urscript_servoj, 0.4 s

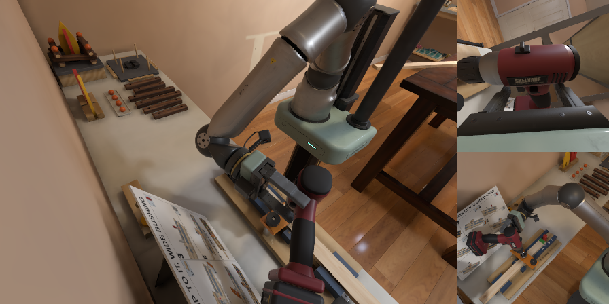R joints -29 44 -27 104 -84 -101 137, 509 293 217, -17 98 -9, 20 12 97, 87. Torso joints 541. Base. Camera 767 381 588, -46 -52 -71, -80 60 8
servoj([-0.4979, 0.7745, -0.4636, 1.8207, -1.4577, -1.7703, 2.3971])
rq_move(54)
set_torso([0.541])
set_base([0.000, 0.000, 0.0000])

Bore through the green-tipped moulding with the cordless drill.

servoj([-0.5289, 0.7779, -0.4317, 1.8158, -1.4119, -1.7234, 2.4091])
set_base([0.000, 0.000, -0.0002])
